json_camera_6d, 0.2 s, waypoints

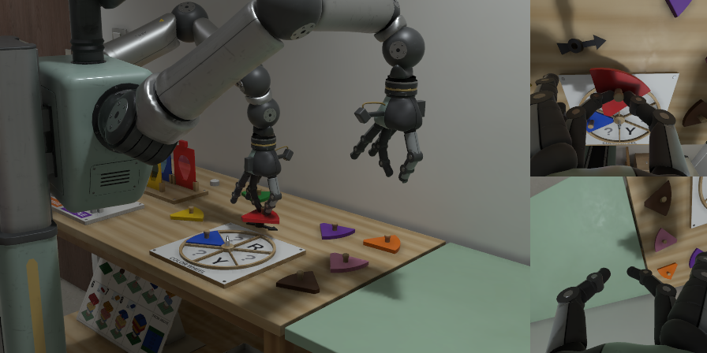R 252 -11 1370, 0 96 29, -51 -25 83, 24, tips 0 -21 145, 23 102 130, 0 20 147, -23 102 130. L -4 74 1731, 0 96 29, 65 22 -73, 10, tips 0 15 145, 23 -88 140, 0 -13 146, -23 -88 140. Base. Camera 664, 0 -96 -29
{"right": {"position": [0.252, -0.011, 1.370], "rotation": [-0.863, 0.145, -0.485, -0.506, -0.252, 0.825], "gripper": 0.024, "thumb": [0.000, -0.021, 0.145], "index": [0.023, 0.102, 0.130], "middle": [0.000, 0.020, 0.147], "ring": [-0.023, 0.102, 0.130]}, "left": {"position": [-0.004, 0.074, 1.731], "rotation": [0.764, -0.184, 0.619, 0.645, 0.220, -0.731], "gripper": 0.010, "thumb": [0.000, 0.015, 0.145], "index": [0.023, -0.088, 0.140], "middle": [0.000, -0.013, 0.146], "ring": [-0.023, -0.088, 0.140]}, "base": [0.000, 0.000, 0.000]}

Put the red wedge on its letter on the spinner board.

{"right": {"position": [0.251, -0.011, 1.371], "rotation": [-0.863, 0.146, -0.485, -0.506, -0.251, 0.825], "gripper": 0.024, "thumb": [0.000, -0.022, 0.145], "index": [0.023, 0.102, 0.129], "middle": [0.000, 0.020, 0.147], "ring": [-0.023, 0.102, 0.129]}, "left": {"position": [-0.014, 0.096, 1.691], "rotation": [0.836, -0.149, 0.528, 0.549, 0.243, -0.800], "gripper": 0.000, "thumb": [0.000, 0.010, 0.143], "index": [0.023, -0.087, 0.141], "middle": [0.000, -0.006, 0.144], "ring": [-0.023, -0.089, 0.139]}, "base": [0.000, 0.000, 0.000]}
